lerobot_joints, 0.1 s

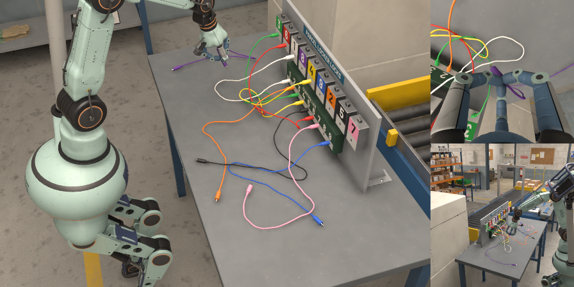R joints -20 6 107 -9 43 -74, 455 154 1013, 26 4 -96, -17 99 0, 1, tips 0 -7 130, 9 3 133, -9 3 133. Torso joints 218. Base. Camera 71 -1322 2088, 16 70 -70, 96 -28 -6
{"j1.pos": -20.4, "j2.pos": 6.4, "j3.pos": 106.9, "j4.pos": -9.3, "j5.pos": 42.7, "j6.pos": -73.9, "grip.pos": 1, "thumb_x.pos": 0.0, "thumb_y.pos": -6.8, "thumb_z.pos": 129.9, "index_x.pos": 8.8, "index_y.pos": 3.3, "index_z.pos": 133.1, "middle_x.pos": -8.9, "middle_y.pos": 3.3, "middle_z.pos": 133.1, "t1.pos": 217.7, "forward.pos": 0.0, "left.pos": 0.0, "turn_left.pos": 0.0}

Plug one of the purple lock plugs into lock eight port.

{"j1.pos": -17.8, "j2.pos": 4.1, "j3.pos": 110.3, "j4.pos": -16.2, "j5.pos": 34.8, "j6.pos": -86.7, "grip.pos": 0, "thumb_x.pos": 0.0, "thumb_y.pos": 1.2, "thumb_z.pos": 124.9, "index_x.pos": -8.2, "index_y.pos": -4.7, "index_z.pos": 119.1, "middle_x.pos": 7.1, "middle_y.pos": -4.7, "middle_z.pos": 119.1, "t1.pos": 217.7, "forward.pos": 0.1, "left.pos": 0.0, "turn_left.pos": 0.0}
